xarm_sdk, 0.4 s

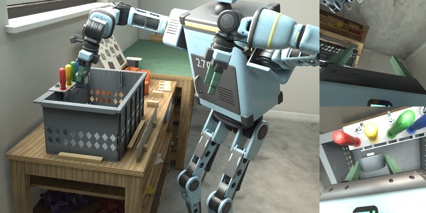R 556 -312 288, 19 -20 -96, -71 -70 0, 68. L 368 250 382, 16 -13 -98, 62 78 0, 110. Base. Camera 1143 991 703, -57 -74 -36, -80 60 5
right.set_servo_cartesian([555.9, -311.9, 287.6, 179.8, -16.0, -45.2])
right.set_gripper_position(522)
left.set_servo_cartesian([367.9, 249.5, 382.2, 179.9, 11.8, 141.5])
left.set_gripper_position(850)
base.move(0.0, 0.0, 0.0)

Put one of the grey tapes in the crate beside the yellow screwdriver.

right.set_servo_cartesian([569.1, -309.6, 269.2, 180.3, -16.4, -45.0])
right.set_gripper_position(399)
left.set_servo_cartesian([367.4, 249.0, 383.0, 179.9, 11.9, 141.4])
base.move(0.0, 0.1, 0.0)
